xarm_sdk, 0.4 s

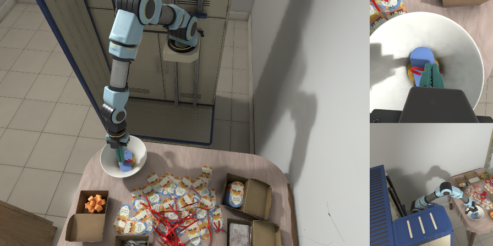R -18 -727 56, -1 -34 -94, -100 5 -1, 1. Camera 297 -1105 1003, -7 53 -85, 99 13 0
arm.set_servo_cartesian([-17.6, -726.8, 55.8, -179.5, -19.7, -92.9])
arm.set_gripper_position(10)

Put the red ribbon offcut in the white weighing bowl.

arm.set_servo_cartesian([-17.7, -726.2, 56.0, -179.5, -19.7, -92.9])
arm.set_gripper_position(319)
